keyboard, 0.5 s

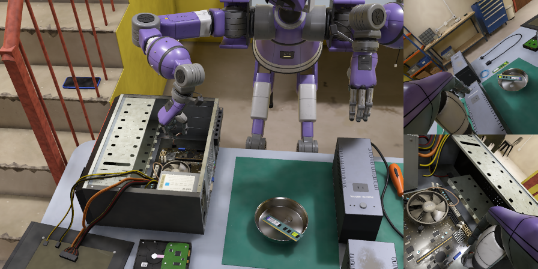R -150 1097 1131, 21 97 8, -94 23 -25, 9, tips 15 30 124, 15 65 126, 6 43 74, -10 40 66. L 346 885 1002, 0 100 0, 15 0 99, 96, tips 15 12 123, 21 -106 124, 4 -106 125, -13 -107 122. Camera 1194, -5 70 71, 100 7 0

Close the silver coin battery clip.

R> d4 r4 s3 q3 l1 index 0 1 0
